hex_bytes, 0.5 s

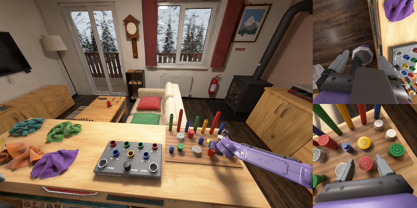R 383 610 427, 20 80 56, 94 0 -33, 64. L -534 383 110, 0 100 0, 48 0 88, 94. Base. Camera 714, 0 54 84, 100 0 0

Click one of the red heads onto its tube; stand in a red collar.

7377FA92E81681B7EF521800800800800800800000800800800
